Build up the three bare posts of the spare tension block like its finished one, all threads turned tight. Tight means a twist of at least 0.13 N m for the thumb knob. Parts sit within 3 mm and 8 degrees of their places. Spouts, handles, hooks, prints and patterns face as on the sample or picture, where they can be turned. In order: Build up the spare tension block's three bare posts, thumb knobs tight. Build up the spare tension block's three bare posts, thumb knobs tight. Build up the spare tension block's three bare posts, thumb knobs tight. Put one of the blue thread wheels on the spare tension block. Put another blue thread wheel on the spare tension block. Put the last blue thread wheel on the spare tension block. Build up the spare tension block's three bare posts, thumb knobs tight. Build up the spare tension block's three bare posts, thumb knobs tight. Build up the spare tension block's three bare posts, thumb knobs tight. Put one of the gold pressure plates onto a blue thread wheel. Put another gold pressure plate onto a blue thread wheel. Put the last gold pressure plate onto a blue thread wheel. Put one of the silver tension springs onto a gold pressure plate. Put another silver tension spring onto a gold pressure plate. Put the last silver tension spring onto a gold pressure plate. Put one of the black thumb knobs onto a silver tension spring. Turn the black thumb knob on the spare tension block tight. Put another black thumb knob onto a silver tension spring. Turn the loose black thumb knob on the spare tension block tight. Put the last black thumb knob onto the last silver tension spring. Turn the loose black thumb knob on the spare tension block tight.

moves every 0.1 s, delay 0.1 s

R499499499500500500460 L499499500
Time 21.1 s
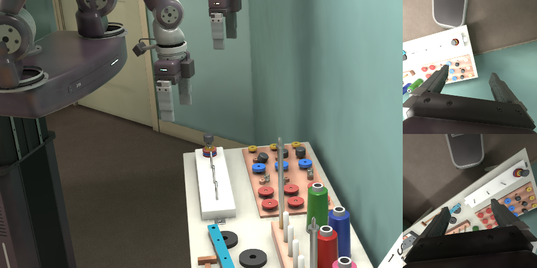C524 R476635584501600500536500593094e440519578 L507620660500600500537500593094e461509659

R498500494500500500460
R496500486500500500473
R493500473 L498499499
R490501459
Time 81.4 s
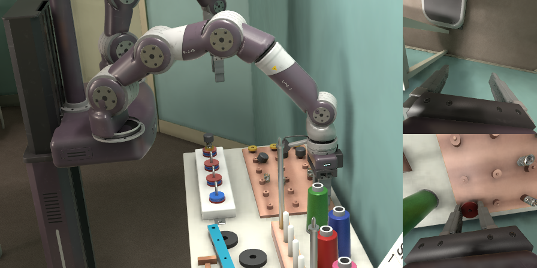C524 R558694575500600500494500600037e505593587 L502669734500600500493500600094e460558714

hold
hold
R497490501
R491481501
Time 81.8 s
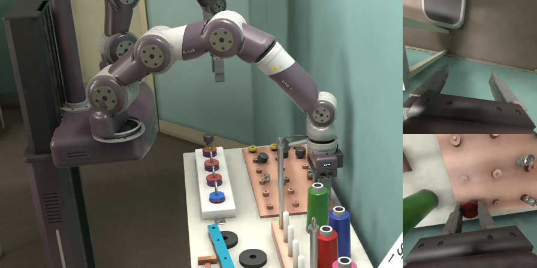C524 R557694575500600500494500600037e505593587 L502669734500600500493500600094e460558714

R475477503
R459477504
R450479505
R448482505
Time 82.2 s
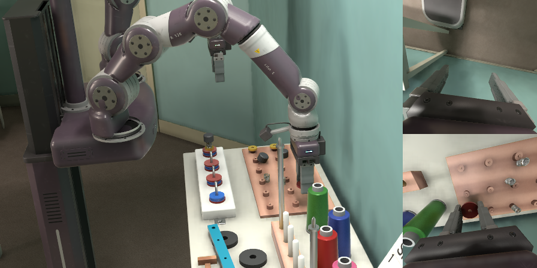C524 R545685576501600500494500600037e498581588 L502669734500600500493500600094e460558714

R447485505
R446488505
R446490506
R446491506
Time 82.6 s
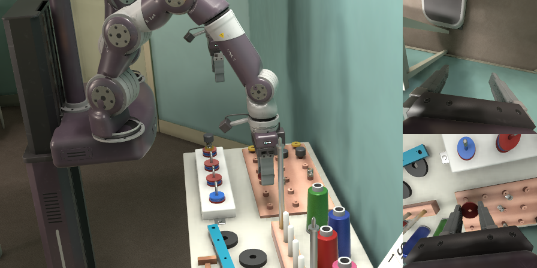C524 R522679577502600500494500600037e483567590 L502669734500600500493500600094e460558714

R446493505
R448496505
R460501504
R473504503
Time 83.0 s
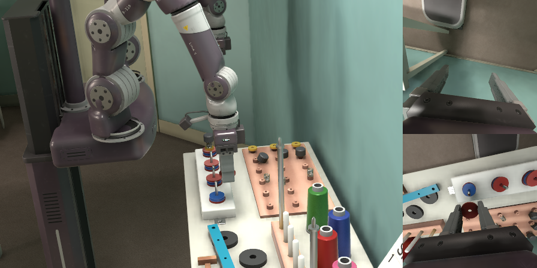C524 R500677579501600500494500600037e469560591 L502669734500600500493500600094e460558714

R486504501
hold
hold
hold
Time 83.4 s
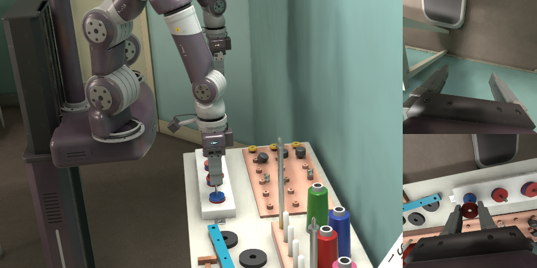C524 R496678579501600500494500600037e466559591 L502669734500600500493500600094e460558714

R499505500
R499510500
R499511500
R499509500
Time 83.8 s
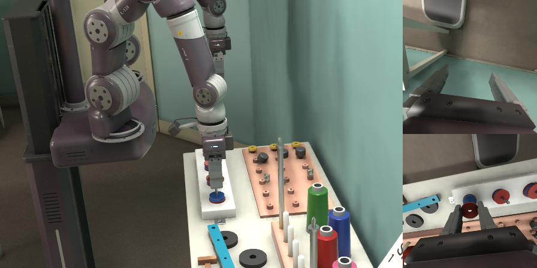C524 R496681579500600500494500600037e468560590 L502669734500600500493500600094e460558714

R499511500
R499513500
R499512500
R499509500500500500513
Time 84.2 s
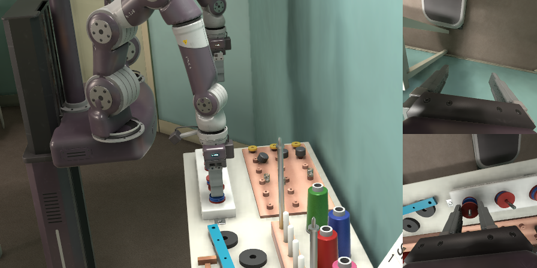C524 R496687579500600500494500600037e472564589 L502669734500600500493500600094e460558714

hold
hold
R499499500
hold
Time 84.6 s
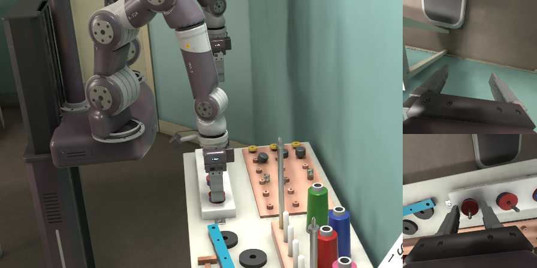C524 R496688579500600500494500600050e474565588 L502669734500600500493500600094e460558714

hold
R499491500
R500480502500500500489
R505472513
R510469526
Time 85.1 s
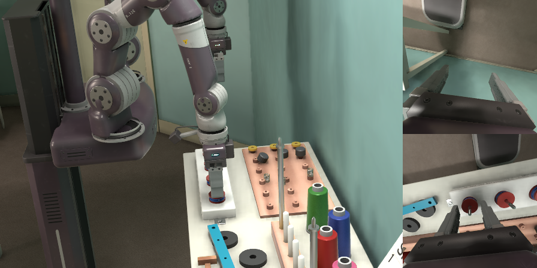C524 R496686579500600500494500600050e471563589 L502669734500600500493500600094e460558714

R514476537
R517487543
R519496546
R519501547
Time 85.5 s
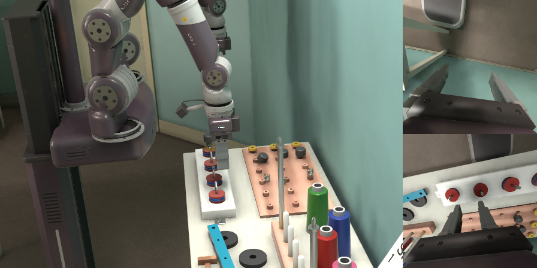C524 R501674594500600499494501600039e466557599 L501669734500600500493500600094e460558714

R519504548
R519506548
R519509547
R519511547501500499500
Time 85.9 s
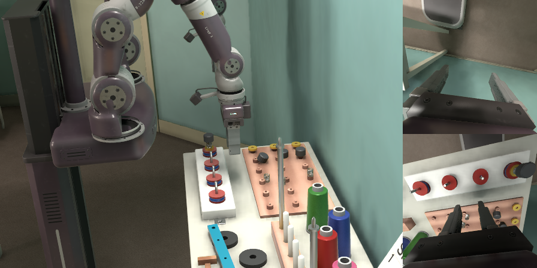C524 R509676615500600499494501600039e472560610 L502669734500600500493500600094e460558714

R519513546
R518514546
R518516545
R517517542
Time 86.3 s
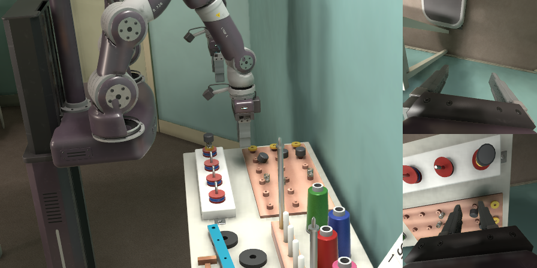C524 R517681636500600499494501600039e480567621 L502669734500600500493500600094e460558714

R513516532
R508513520
R503507509
hold
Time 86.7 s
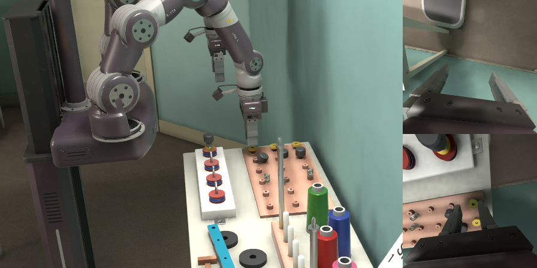C524 R522688650500600499494501600039e486575631 L502669735500600500493500600094e460558714

hold
hold
R500507501500500500500
R500514502
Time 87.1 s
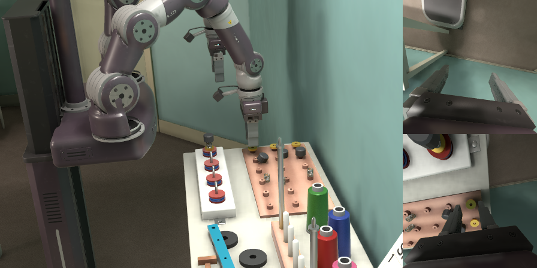C524 R522689651501600500494500600039e486575631 L502669735500600500493500600094e460558714

R500513501
R499508500
R499504499
hold
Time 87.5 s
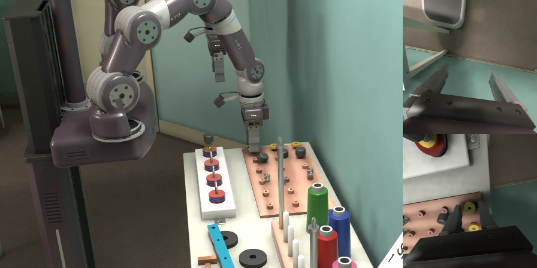C524 R523694652500600500494500600039e488579633 L502669735500600500493500600094e460558714

R499499499
R499499499500500500483
hold
hold
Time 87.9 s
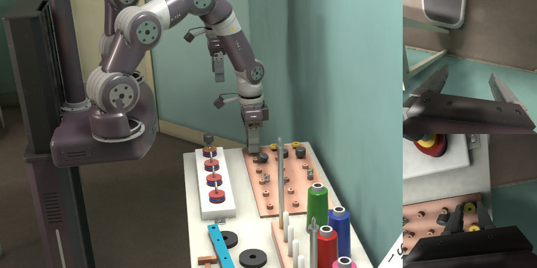C524 R523694652500600500494500600025e488579633 L502669735500600500493500600094e460558714

hold
R499499500500500500496
hold
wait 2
R498492498
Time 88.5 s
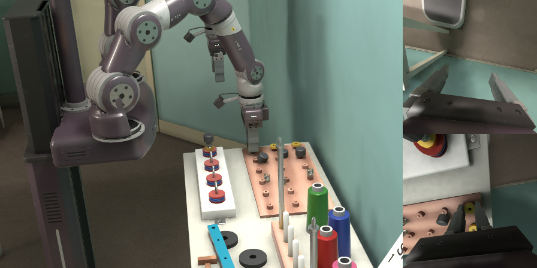C524 R523694652500600500494501600025e488579633 L502669735500600500493500600094e460558714

R496484495
R486477487
R476474478
R470476471
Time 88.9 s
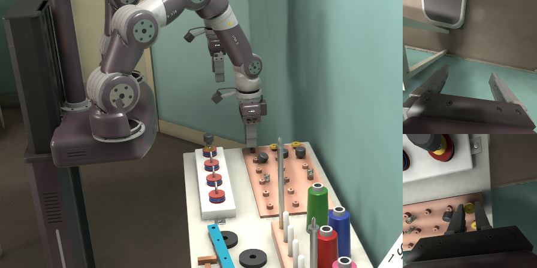C524 R521690650501600500494500600025e485574630 L502669735500600500493500600094e460558714

R468480469
R467483468
R466485468
R465489467
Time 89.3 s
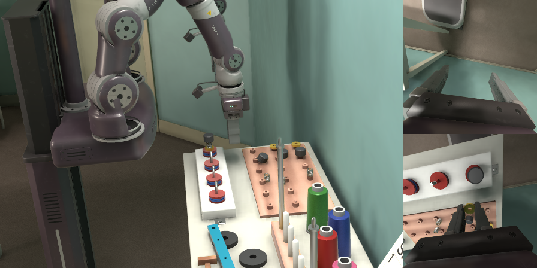C524 R507679636501600500494500600025e473563621 L502669734500600499493500600094e460558714

R466494469
R475500477
R485505486
R493505493
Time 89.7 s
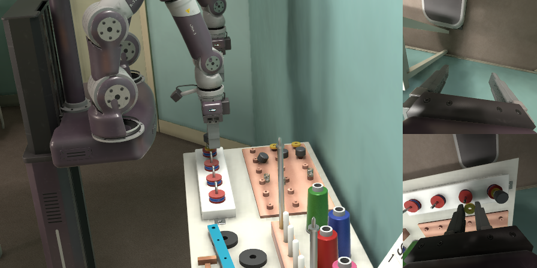C524 R496677624501600500494500600025e464558613 L502669734500600500493500600094e460558714

R498502497500500500500
hold
R499499500
hold
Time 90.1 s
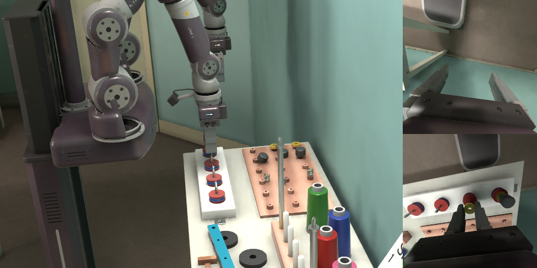C524 R494678622500600500494500600025e465558613 L502669734500600500493500600094e460558714

R499500500
R499502499
R499505499
R499509499
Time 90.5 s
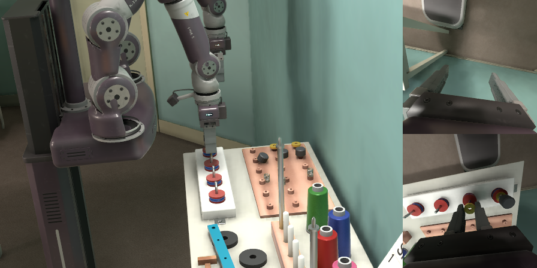C524 R493679622500600500494500600025e465558613 L502669734500600500493500600094e460558714

R499513500
R499516500
R499514499
R499512499500500500510
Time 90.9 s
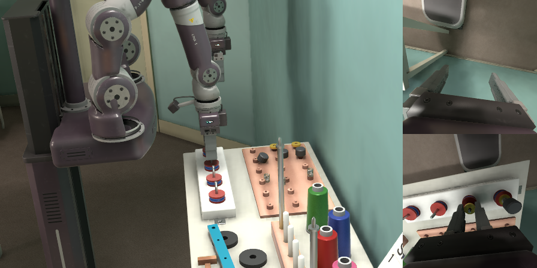C524 R493684622500600500494500600026e470562614 L502669734500600500493500600094e460558714

R499509499
hold
hold
hold
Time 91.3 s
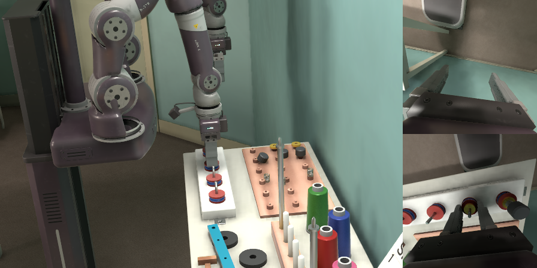C524 R493688622500600500494500600036e473564615 L502669734500600500493500600094e460558714

R499490500
R502480501500501500503
R513474508500503500500
R525473516500505500500
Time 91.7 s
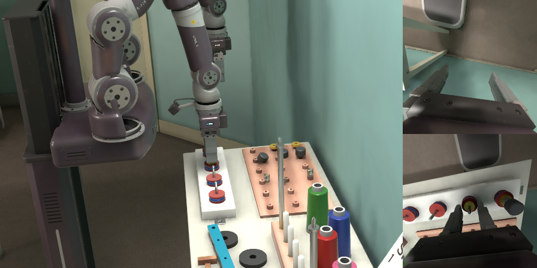C524 R494683622500600500494500600039e469561614 L502669734500600500493500600094e460558714

R535483522500507500500
R540495525500509500500
R542503526500509500500
R542507526501509499500
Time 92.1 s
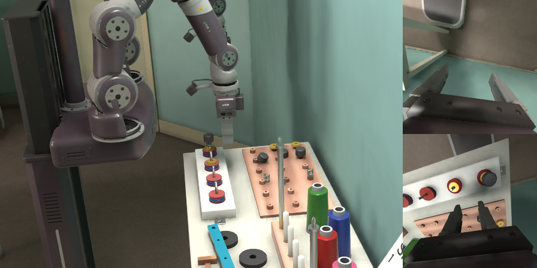C524 R507676631500600499505501600039e472561617 L501669734500600500493500600094e460558714

R541511526501509499500
R540514525501509499500
R539518525500509499500
R536520523500509499500
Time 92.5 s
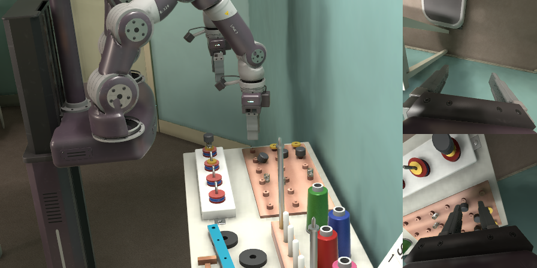C524 R525680643500600499518501598039e484570625 L502669734500600500493500600094e460558714

R528518517501506499500
R517514510501504499500
R508508505
hold
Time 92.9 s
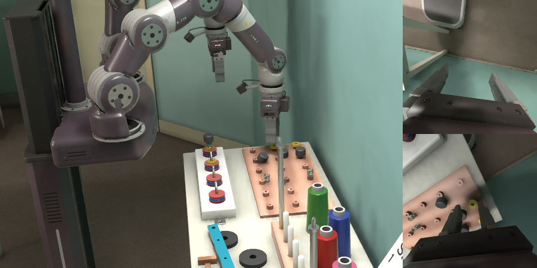C524 R537688651500600499528501596039e493581631 L502669735500600500493500600094e460558714

hold
hold
R499507500
R499514500
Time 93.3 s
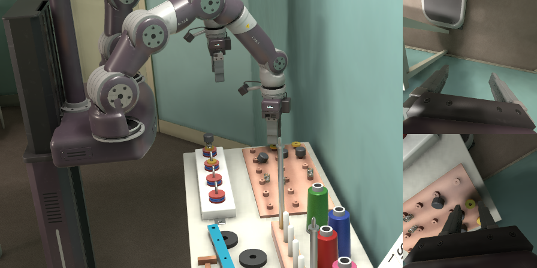C524 R538689652500600500528500596039e493582631 L502669735500600500493500600094e460558714

R499513500
R499507500
R499503500
hold
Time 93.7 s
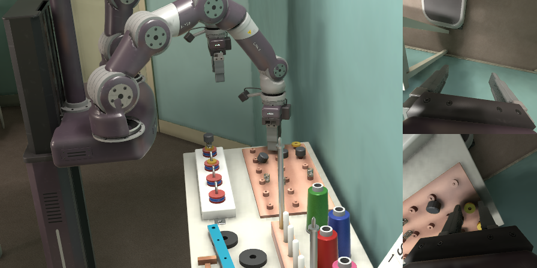C524 R538694652500600500528500596039e495585632 L502669735500600500493500600094e460558714

hold
R499499499500500500483
hold
hold
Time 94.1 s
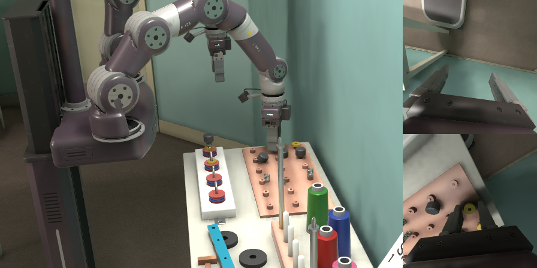C524 R538694652500600500528500596024e495586632 L502669735500600500493500600094e460558714

hold
R499499499500500500496
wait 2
R498491498
R495483494500499500500
R484479483500496500500
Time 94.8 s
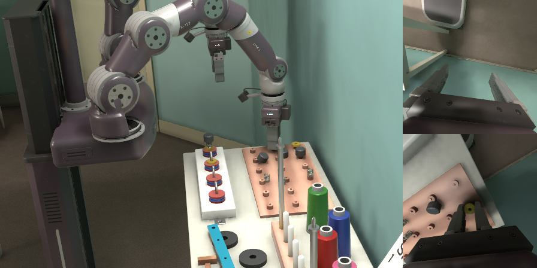C524 R538694652500600499528501596024e495585632 L502669735500600500493500600094e460558714

R474478472500494500500
R469481466500494500500
R467484464500493501500
R467487463500493501500
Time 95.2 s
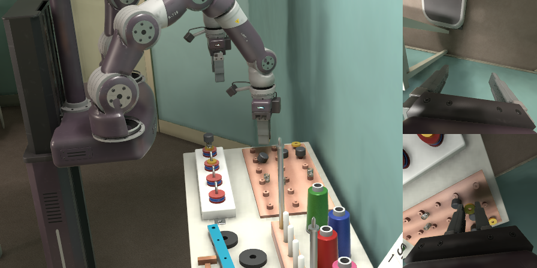C524 R529684642501600500521500598024e487573625 L501669735500600499493500600094e460558714

R467489463499493501500
R466490463499493501500
R466490463499493501500
R466491463499493500500
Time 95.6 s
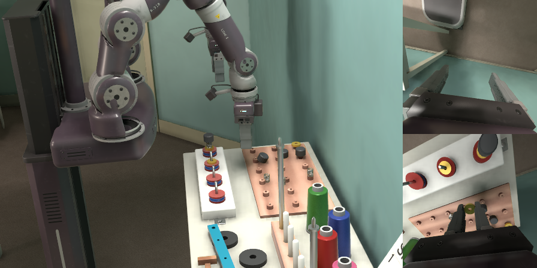C524 R515679625501600500511500599024e478564615 L502669734500600499493500600094e460558714

R466494463500493500500
R466496463500493501500
R467498465499493501500
R475502473499494501500
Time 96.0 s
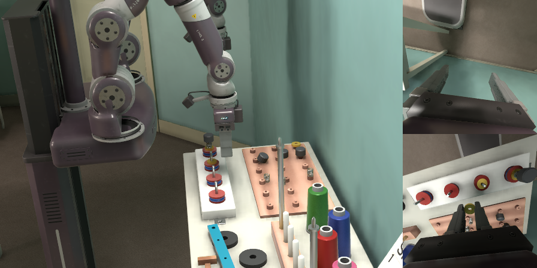C524 R502677609501600501500499600024e467559606 L502669734500600499493500600094e460558714

R483505482499496501500
R491504491
hold
hold
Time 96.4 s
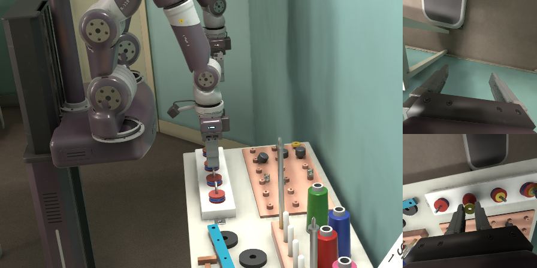C524 R495678600500600500494500600024e465558602 L502669734500600500493500600094e460558714

hold
R499501499
R499503499
R499505500
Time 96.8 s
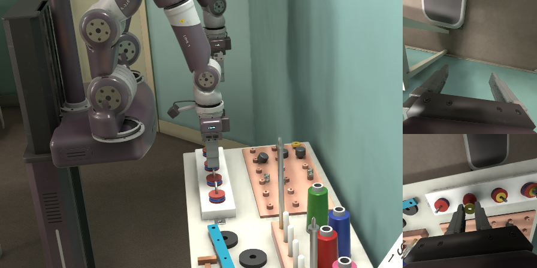C524 R494678600500600500494500600024e465558602 L502669734500600500493500600094e460558714

R499508500
R499513500
R499516500
R500514499
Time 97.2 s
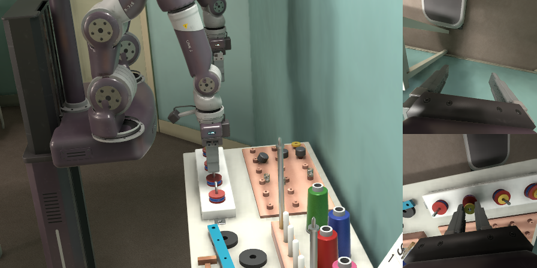C524 R494683600500600500494500600024e469561602 L502669734500600500493500600094e460558714

R499510499500500499511
R499505500
hold
hold
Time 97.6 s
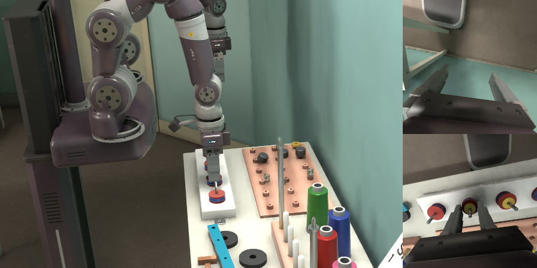C524 R494688600500600500494500600035e473564601 L502669734500600500493500600094e460558714

hold
R500490500
R502480502500500500503
R511473510
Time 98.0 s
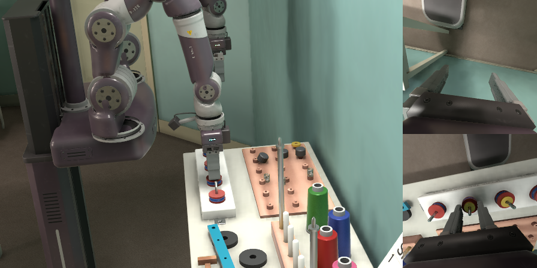C524 R495685600501600500494500600035e472563602 L502669734500600500493500600094e460558714

R523471519
R533478527
R538488532
R540496533
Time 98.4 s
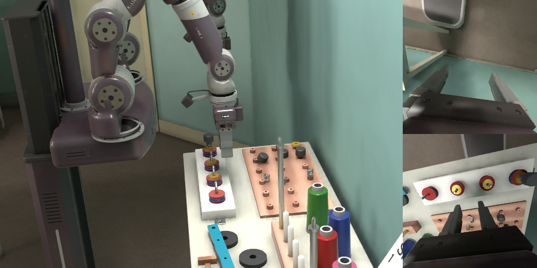C524 R505674610501600499494501600038e467558606 L501669734500600500493500600094e460558714

R541500533
R541503534
R540506534
R540508533
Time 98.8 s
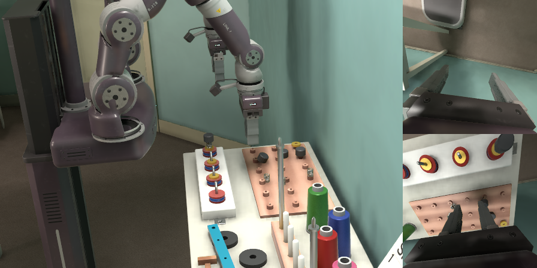C524 R523675625500600499494501600038e478563613 L502669734500600500493500600094e460558714

R540510533
R539512533
R539514533
R538517532
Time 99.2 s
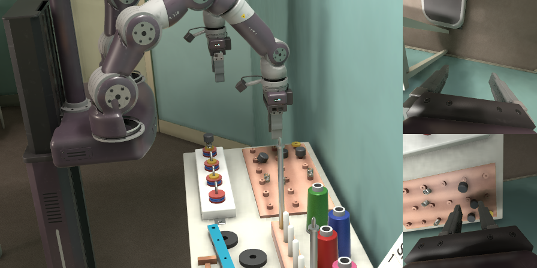C524 R539679640500600499494501600038e490574622 L502669734500600500493500600094e460558714

R535520529
R526519521
R515516512
R507509505
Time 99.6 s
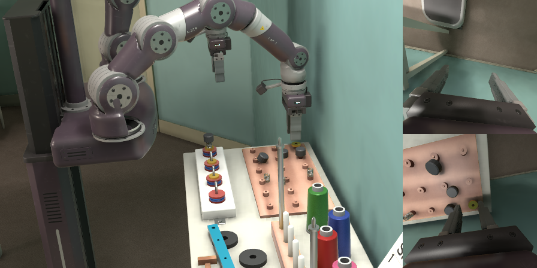C524 R552687652500600499494501600038e499588630 L502669735500600500493500600094e460558714

hold
hold
hold
R499507500500500500500
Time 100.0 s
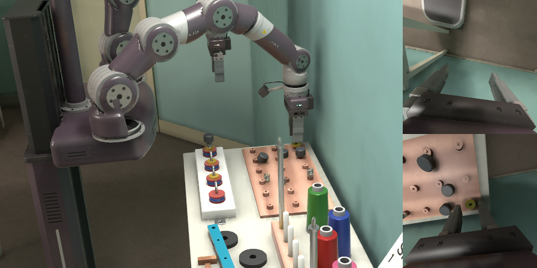C524 R553689653500600500494500600038e501591631 L502669735500600500493500600094e460558714

R500514501
R500513501
R499508499
hold
